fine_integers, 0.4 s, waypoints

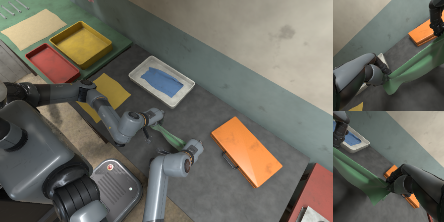R 445 -343 164, 8 0 -100, 100 1 8, 0, tips 14 54 121, 25 63 126, 6 70 122, -14 43 56. L 447 -149 160, 9 0 -100, -100 -1 -9, 0, tips 9 -52 120, 24 -53 126, 6 -70 122, -14 -43 56. Base. Camera 194 -430 977, 36 32 -88, 67 -74 0
44468,-34344,16364,21742,21870,900,0,1426,5428,12067,2492,6290,12569,560,7039,12250,-1354,4258,5617,44720,-14863,16029,-21823,21671,-985,0,947,-5234,11986,2398,-5296,12564,560,-7036,12171,-1355,-4273,5634,0,0,0

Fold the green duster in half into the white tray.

44669,-34195,16608,21715,21825,942,0,2112,7655,10852,2298,4243,11830,560,6461,12067,-1343,4262,5609,44987,-14410,16456,-21827,21658,-947,0,2065,-7640,10664,2209,-3023,11502,560,-6971,12145,-1342,-4260,5651,-3,0,-4
